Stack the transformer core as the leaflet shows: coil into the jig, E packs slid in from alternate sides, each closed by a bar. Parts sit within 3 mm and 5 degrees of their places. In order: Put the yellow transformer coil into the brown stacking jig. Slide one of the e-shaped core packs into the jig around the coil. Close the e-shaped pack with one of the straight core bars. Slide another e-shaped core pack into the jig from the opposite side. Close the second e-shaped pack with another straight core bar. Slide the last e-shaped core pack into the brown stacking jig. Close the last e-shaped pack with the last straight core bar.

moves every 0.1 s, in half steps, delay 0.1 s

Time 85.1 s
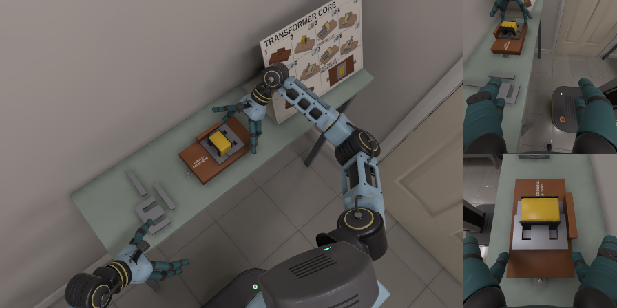C564 R523754390455581463436500577112t519408615i519592615m481559632r481442632e603721359 L475734297555564553570500428112t519566631i519434631m481434631r481566631e434707192

Rr500512501
Rm500492500
Rm500494500r500506500
Rm500495499r500506499
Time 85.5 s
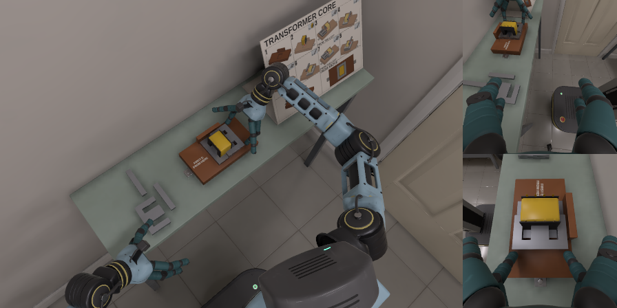C564 R523754390455581463436500577112t519408615i519592615m481547634r481455633e603721359 L475734297555564553570500428112t519566631i519434631m481434631r481566631e434707192

Rm500495499r500506499
Rm500495499r500505499
Rm500495499r500505499
Rm500495499r500505499
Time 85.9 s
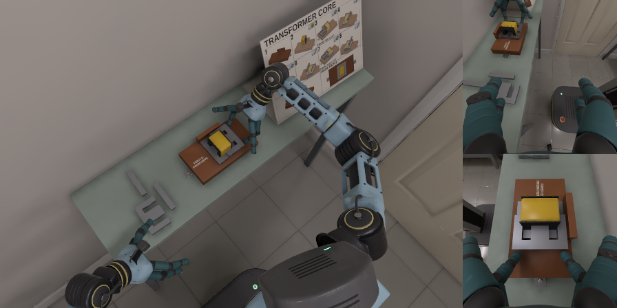C564 R523754390455581463436500577112t519408615i519592615m481541633r481461633e603721359 L475734297555564553570500428112t519566631i519434631m481434631r481566631e434707192

Rm500495499r500504499
Rm500495499
Rm500496499
R498500495
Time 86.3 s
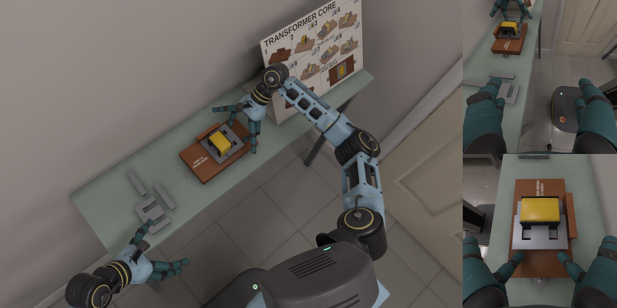C564 R523754390455581463436500577112t519408615i519592615m481536632r481465632e603721359 L475734297555564553570500428112t519566631i519434631m481434631r481566631e434707192

R494500493
R493500491
R491498490
R491498490r500500499
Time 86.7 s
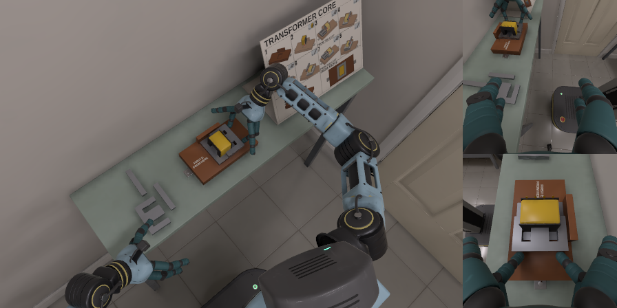C564 R522754390455581463436500577112t519408615i519592615m481534631r481466632e603721359 L475734297555564553570500428112t519566631i519434631m481434631r481566631e434707192

R489498489m500500499r500501499
R489498489501500503500
R490498487r500501499
R491498490
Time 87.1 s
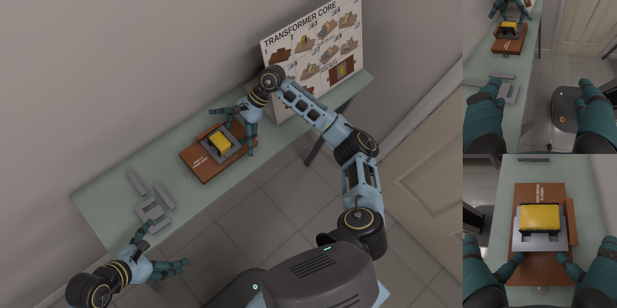C564 R520754388455581463436500577112t519408615i519592615m481534631r481466631e602722359 L475734297555564553570500428112t519566631i519434631m481434631r481566631e434707192

R491498490
R489500489r500499501
R489500489m500500501r500498502
Rr500499502
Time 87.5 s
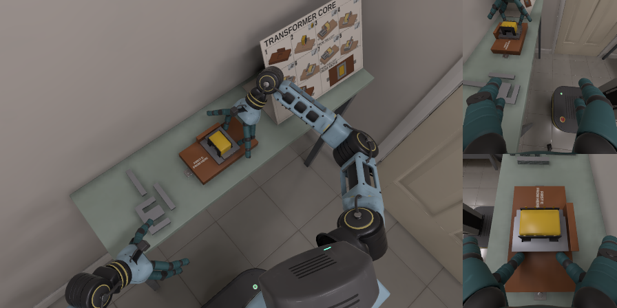C564 R518754387454581463437500577112t519408615i519592615m481534630r481466630e602722359 L475734297555564553570500428112t519566631i519434631m481434631r481566631e434707192

Rm500500502r500499502
hold
hold
R507488503 L500486504
R516474508497502501500m500500499r500500499 L498478516
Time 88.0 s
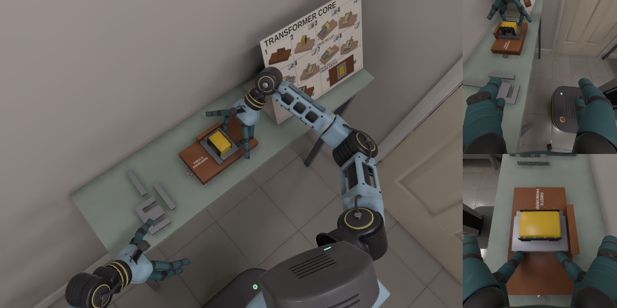C564 R518754386454581463436499577112t519408615i519592615m481534632r481465633e602722359 L475734297555564553570500428112t519566631i519434631m481434631r481566631e434707192

R528452511493504508500t500503502i500497502m500506499r500495499 L496484542500502500500
R536438508488508515500t500513510i500487510m500525499r500476499 L495504567500504500500
R539430498483510521500t500518512i500482512m500531499r500470499 L494524590500506500500
R537432487482510523500t500518511i500481512m500526499r500474499 L496536604500506500500
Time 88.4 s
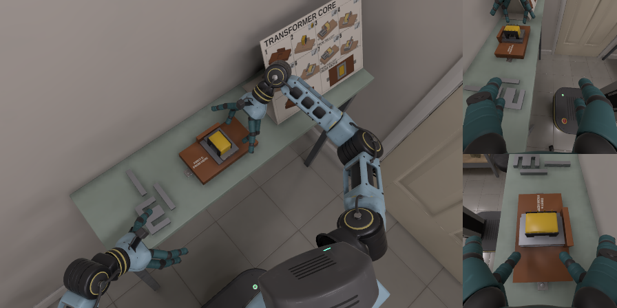C564 R522746388449577461439500579112t519415621i519586620m481546632r481454633e605720359 L474732305556564552568500427112t519566631i519434631m481434631r481566631e432713200

R530440479485508522500t500513507i500485508 L493542609500506500500
R523452481487506516500t500508504i500490505 L493544609502506501500
R516466487491504512500t500505503i500494503 L493544609501506503500
R510480491493502508500i500496502 L492544607501506503500
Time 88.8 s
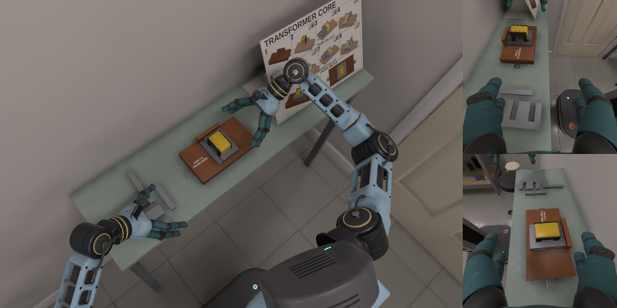C564 R527736385438567458443499582112t519431630i519569630m481566631r481434631e613718357 L473739324559564549565499424112t519566631i519434631m481434631r481566631e432723221

R507490494t500502501 L493546594501506503500
L493548577
R500496496500500500500i500499500 L495546550502502501500
R500498496 L498540527
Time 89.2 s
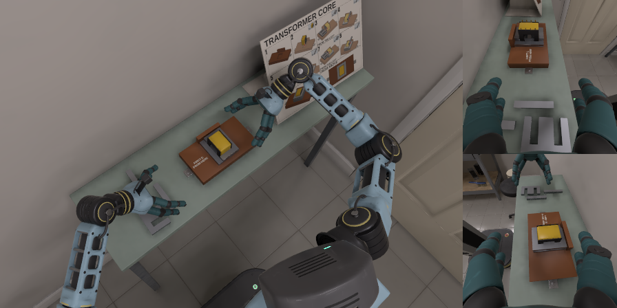C564 R528734385436564457444500583112t519434631i519567631m481566631r481434631e616718356 L472747340560564547562499421112t519566631i519434631m481434631r481566631e435727238

L499530508
L499520502
L501510498
L501506498
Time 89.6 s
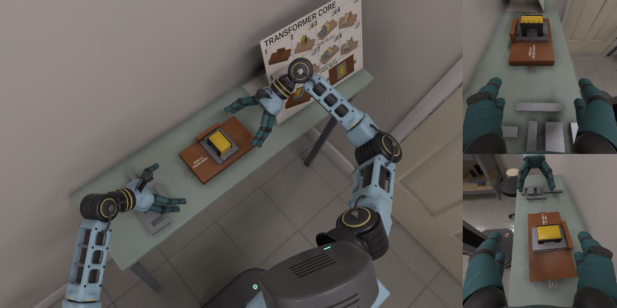C564 R528734385437564457444500583112t519434631i519566631m481566631r481434631e616718356 L472752342560564547562500421112t519566631i519434631m481434631r481566631e437729241

hold
L499500497
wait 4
L499498497
hold
hold
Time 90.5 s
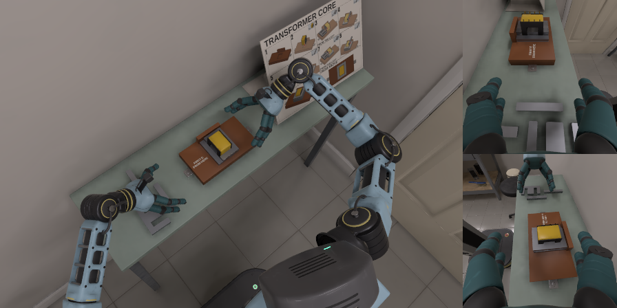C564 R528734385437564457444500583112t519434631i519566631m481566631r481434631e616718356 L472753342560564547562500422112t519566631i519434631m481434631r481566631e437730240

L500518496500502500500t500497502i500504502m500505502r500496502
L498538495t500491503i500513504m500514504r500487504
L498546495t500496501i500506502m500506502r500494502
L499538497t500490502i500515503m500515503r500485503
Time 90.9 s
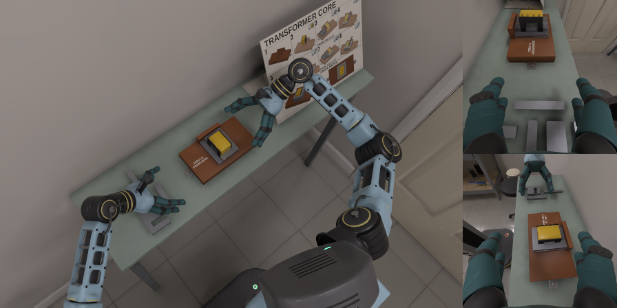C564 R528734385437564457444500583112t519434631i519566631m481566631r481434631e616718356 L471757342561564547561500421105t519561633i519440633m481440633r481560634e438731240

L501526498t500485503i500524503m500523503r500477503
L501516498t500504498i500493497m500493497r500507497
Lm500488496r500512496
L499508497m500487495r500513495
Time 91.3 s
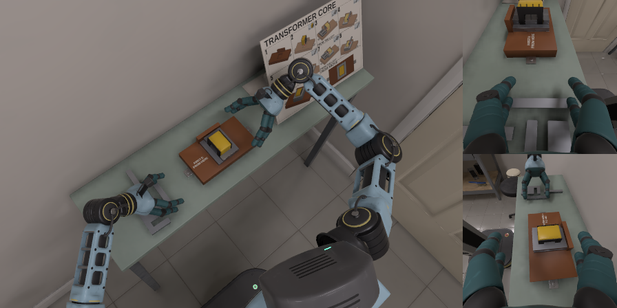C564 R528734385437564457444500583112t519434631i519566631m481566631r481434631e616718356 L472761342561564547561500421089t519555634i519450635m481444634r481556634e439732240

L499502497m500493497r500507497
Lm500498499r500502499
Lt500501500m500501501
Lm500501501
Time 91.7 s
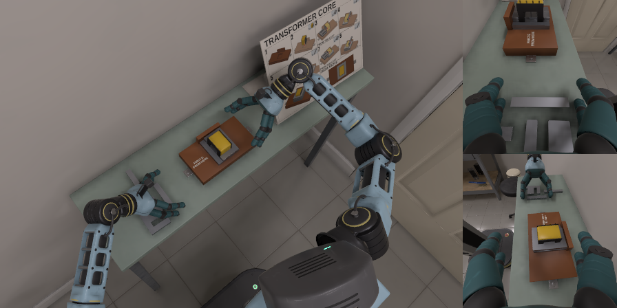C564 R528734385437564457444500583112t519434631i519566631m481566631r481434631e616718356 L471762342561564547561500421111t519564631i519436631m481435630r481565631e439733240

hold
Lt500507498i500494498m500503500r500496500
Lt500517492i500487495m500508502r500491502
Lt500524486i500484492m500517504r500483504
Lt500521486i500484491m500517503r500483503
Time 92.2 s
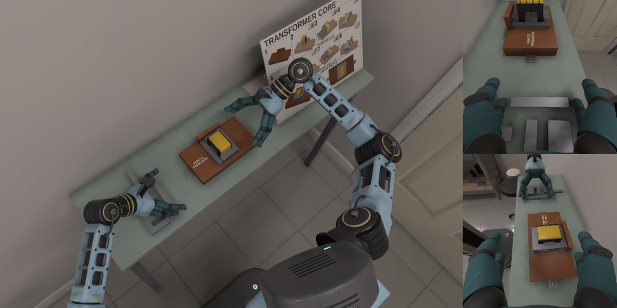C564 R528734385437564457444500583112t519434631i519566631m481566631r481434631e616718356 L471762342561564547561500421112t519571629i519432630m481438631r481562631e439733240

Li500485490m500517503r500483502
Lm500517502r500483502
Li500492495m500517502r500483502
Li500495496
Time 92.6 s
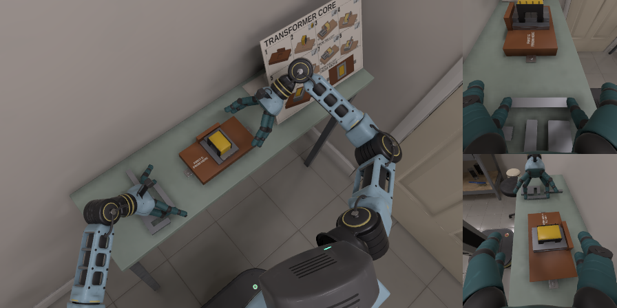C564 R528734385437564457444500583112t519434631i519566631m481566631r481434631e616718356 L471761342561564547561500421112t519591615i519413619m481446633r481552633e439733240

Li500496497
hold
hold
L503484499
L506466502
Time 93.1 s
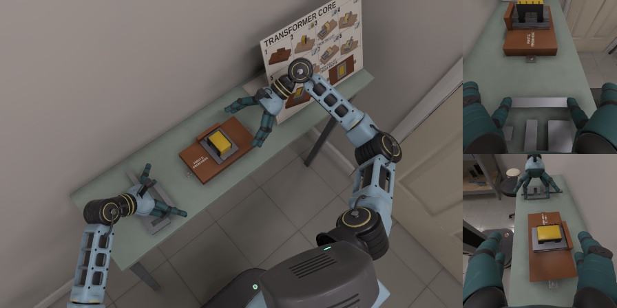C564 R528734385437564457444500583112t519434631i519566631m481566631r481434631e615718356 L471761342561564547561500421112t519592615i519409616m481446633r481553633e439733240

L519446512
L535436525
L558440542
L576448558502498501500
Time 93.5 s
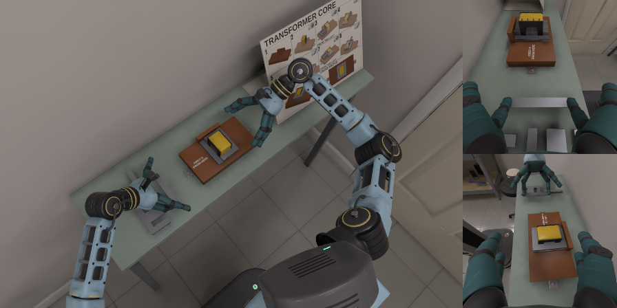C564 R528734385437564457444500583112t519434631i519566631m481566631r481434631e616718356 L474754344561564547561500421112t519592615i519408615m481446633r481553634e438730242

L588456567
L591460570
L591460570500498500500
L591462568
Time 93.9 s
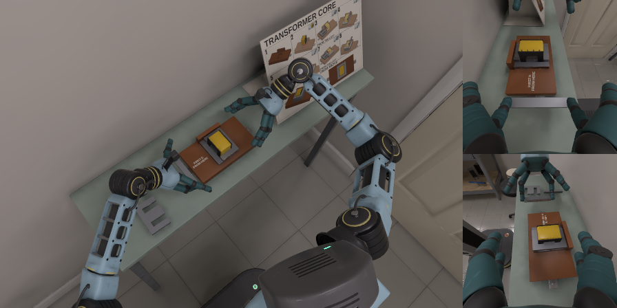C564 R528734385437564457444500583112t519434631i519566631m481566631r481434631e616718356 L488746355560565547562500421112t519592615i519408615m481446633r481553634e443727255

L585466564
L575474555502496501500
L557490542
L540506529
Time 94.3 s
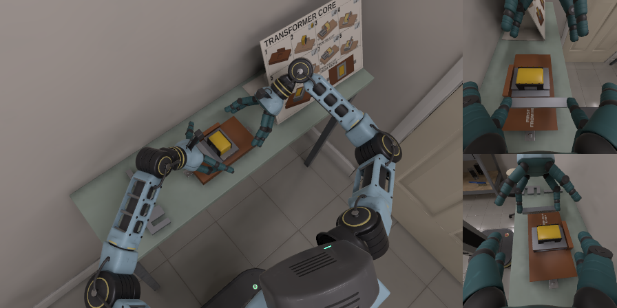C564 R528734385437564457444500583112t519434631i519566631m481566631r481434631e616718356 L503741367560565547562499422112t519592615i519408615m481446633r481553634e451723269

L520514514
L509516506
hold
hold
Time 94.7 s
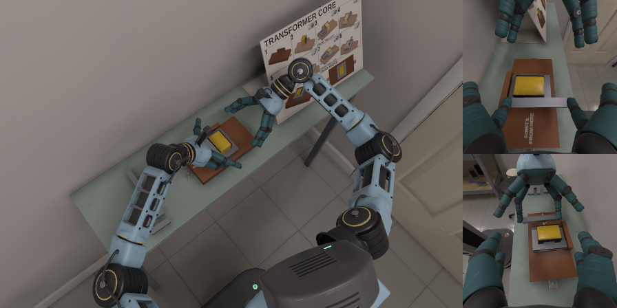C564 R528734385437564457444500583112t519434631i519566631m481566631r481434631e616718356 L508743371559565548563500423112t519592615i519408615m481446633r481553634e455722272

hold
hold
L500510496
L500520496
L500530496502502501500
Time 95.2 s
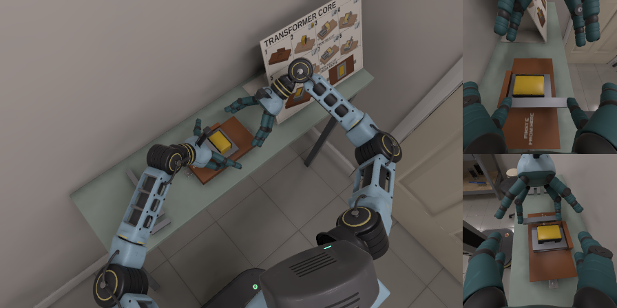C564 R528734385437564457444500583112t519434631i519566631m481566631r481434631e616718356 L508744371559565549563500423112t519592615i519408615m481446633r481553634e455723272

L500530496
L501528496
L501524498500502500500
L503520499
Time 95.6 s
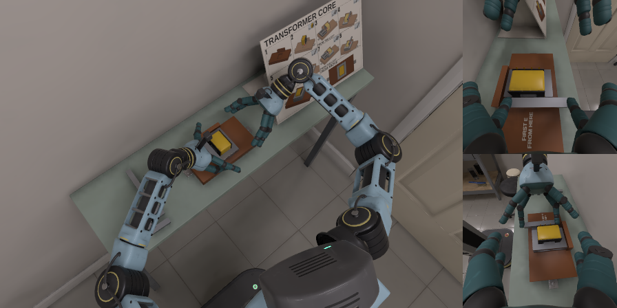C564 R528734385437564457444500583112t519434631i519566631m481566631r481434631e616718356 L508749371559564548563501422112t519592615i519408615m481446633r481553634e456725271

L504516500
L503512499
L503506499
L501502498
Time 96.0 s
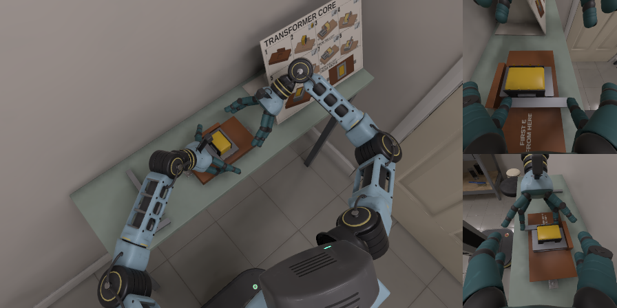C564 R528734385437564457444500583112t519434631i519566631m481566631r481434631e616718356 L509752372560564548562501422112t519592615i519408615m481446633r481553634e457726271

hold
hold
Lm500495500r500505500
hold
hold
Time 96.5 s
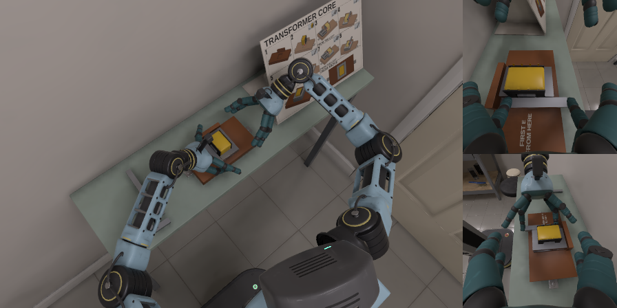C564 R528734385437564457444500583112t519434631i519566631m481566631r481434631e616718356 L509753372560564548562501422112t519592615i519408615m481445634r481554634e457727271

Lm500496499r500505499
Lm500500499r500502499
Lr500500499
Lm500501499r500500499
Lm500500499r500500499
hold
Lr500500499
Lm500500499
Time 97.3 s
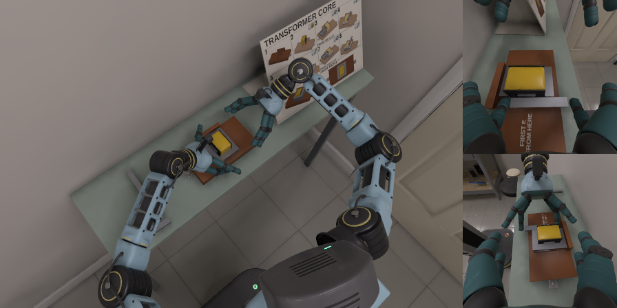C564 R528734385437564457444500583112t519434631i519566631m481566631r481434631e616718356 L509753372560564548562501422112t519592615i519408615m481442632r481558632e457727271

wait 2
L495498491500486500500
L490498487500470500500
L488498482501460498500e474516468
L488498482501460498500
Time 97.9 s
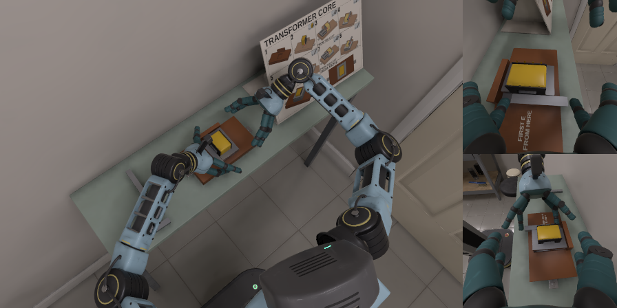C564 R528734385437564457444500583112t519434631i519566631m481566631r481434631e616718356 L508753371554565554570501429112t519592615i519408615m481442631r481558631e455727270

L489498489501472498500
L491498501
L491500507
L492500510
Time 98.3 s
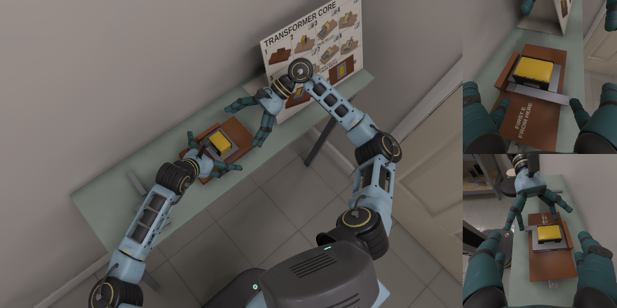C564 R528734385437564457444500583112t519434631i519566631m481566631r481434631e615718356 L506753370546564562580500440112t519592615i519408615m481442631r481558631e452729266

L490500509
L490500509
L490500509r500500499
L493500508
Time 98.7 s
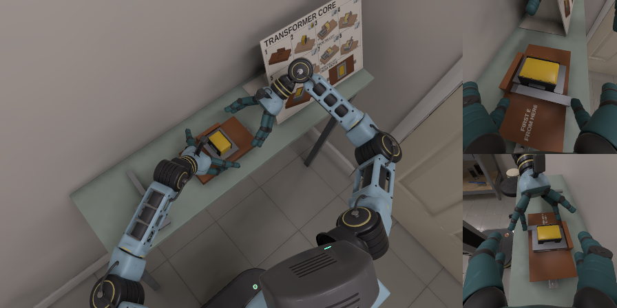C564 R528734385437564457444500583112t519434631i519566631m481566631r481434631e615718356 L504753372546564562580500440112t519592615i519408615m481442631r481559631e453728267

L493500508
L493500506r500498500
Lr500497501
Lr500496502
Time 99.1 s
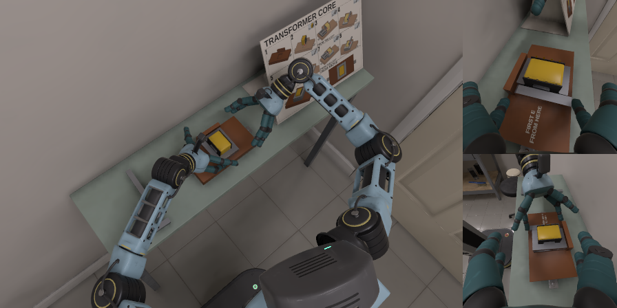C564 R528734385437564457444500583112t519434631i519566631m481566631r481434631e615718356 L503753374546564562580500440112t519592615i519408615m481442631r481560630e453728268

Lr500495503
Lr500496503
Lr500499501
Lr500502499
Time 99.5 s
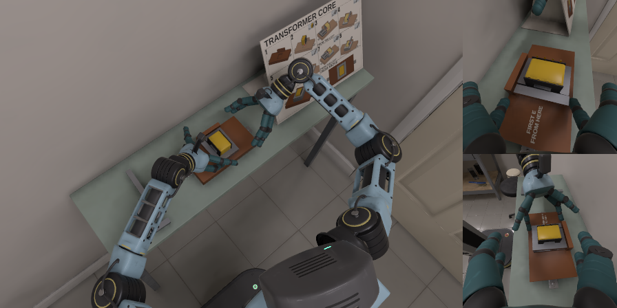C564 R528734385437564457444500583112t519434631i519566631m481566631r481434631e615718356 L503753374546564562580500440112t519592615i519408615m481442631r481556632e453728268

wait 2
L502498494
L503498493500502500500
L500498489500514500500
L494498489500526500500r500501500
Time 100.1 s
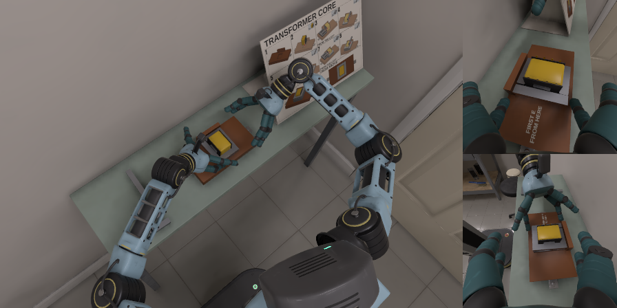C564 R528734385437564457444500583112t519434631i519566631m481566631r481434631e615718356 L503753374546564562580500440112t519592615i519408615m481442631r481558631e453728268

L490498487500536500500
L489498489500538500500
L493498491500528500500
hold
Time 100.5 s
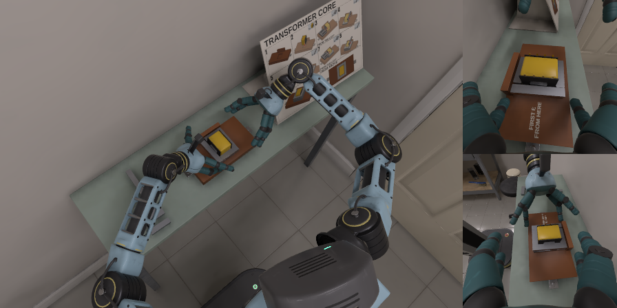C564 R528734385437564457444500583112t519434631i519566631m481566631r481434631e615718356 L502753372556564552568500427112t519592615i519408615m481442631r481559631e454727269

hold
hold
hold
L501498498m500510501r500492501
Lm500515502r500486502
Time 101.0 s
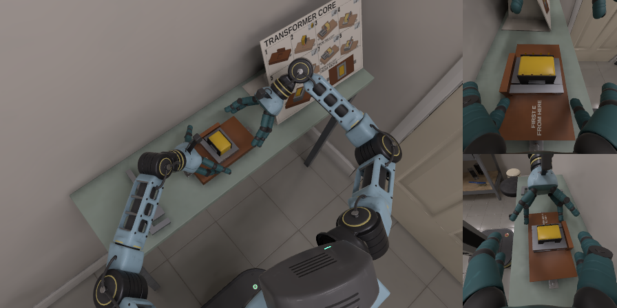C564 R528734385437564457444500583112t519434631i519566631m481566631r481434631e616718356 L502753371559564548563500423112t519592615i519408615m481442631r481559631e454727270

Lm500515502r500486502
Lm500512501r500488501
Lm500509500r500491500
Lm500507499r500493499
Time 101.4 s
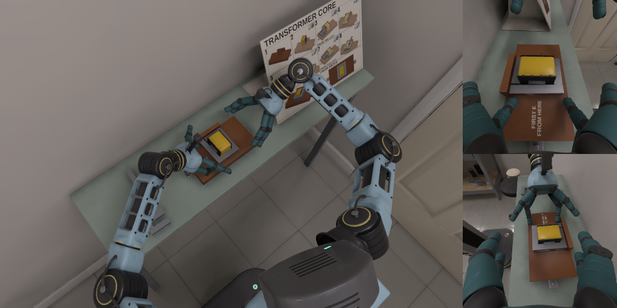C564 R528734385437564457444500583112t519434631i519566631m481566631r481434631e616718356 L502753371559564548563500423112t519592615i519408615m481456633r481546633e455726270

Lm500506499r500494499
Lm500505499r500494499
Lm500504499r500495499
Lr500496499
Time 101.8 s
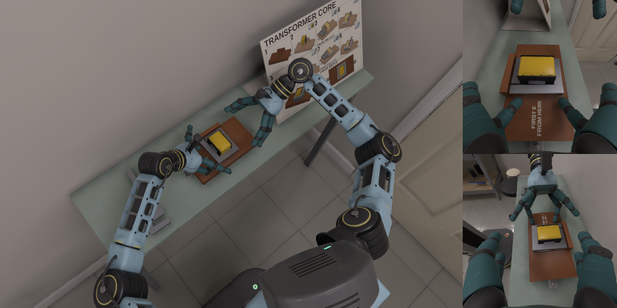C564 R528734385437564457444500583112t519434631i519566631m481566631r481434631e616718356 L502753371559564548563500423112t519592615i519408615m481464632r481538632e455726270

Lm500501499
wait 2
L501498498
L502498501
L505498504
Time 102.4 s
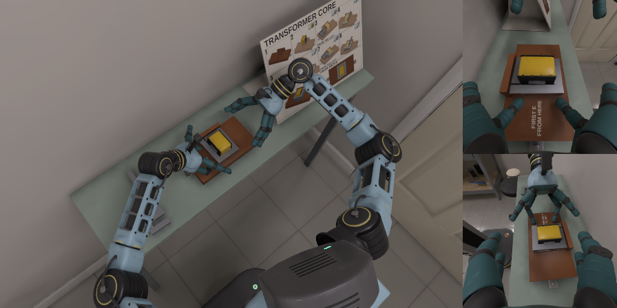C564 R528734385437564457444500583112t519434631i519566631m481566631r481434631e616718356 L502753371559564548563500423112t519592615i519408615m481466631r481534631e455726270

L506498507
L505500509
L503500508
L505500504
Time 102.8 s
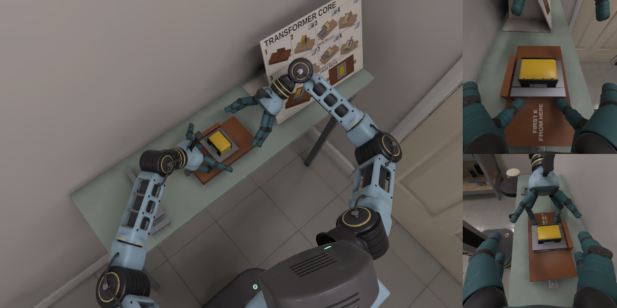C564 R528734385437564457444500583112t519434631i519566631m481566631r481434631e616718356 L503753373559564548563500423112t519592615i519408615m481466631r481534631e456726271

L502498501r500499499
hold
hold
L493486491
L480474479r500501501
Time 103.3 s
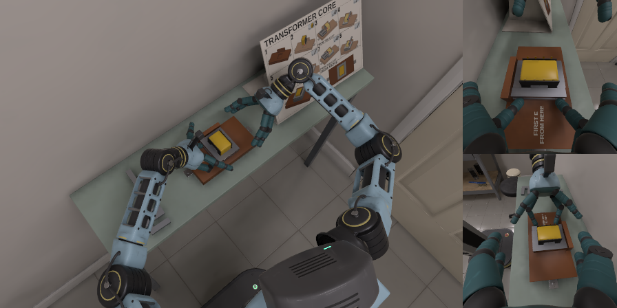C564 R528734385437564457444500583112t519434631i519566631m481566631r481434631e615718356 L503753374559564548563500423112t519592615i519408615m481466631r481534631e457726272

L462466459t500495504i500505504m500490500r500511501
L446466440t500486510i500514510m500473500r500528500
L432474422500502500500t500481513i500519513m500469500r500531500
L423486407500504500500t500483511i500518511
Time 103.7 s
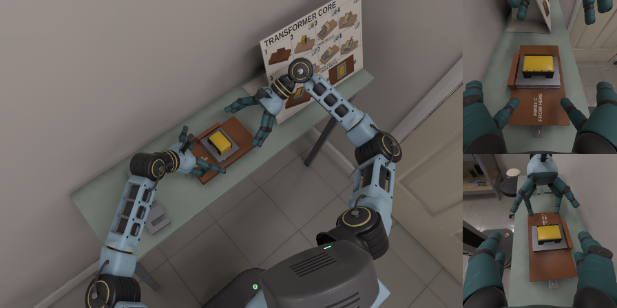C564 R528734385437564457444500583112t519434631i519566631m481566631r481434631e616718356 L496748367559564549564500423112t519583621i519415621m481452632r481549632e451725267

L419494401t500488507i500514508r500512499
L417496399500506500500t500493503i500509504
L417498399t500496502
L417498399t500497501i500503501
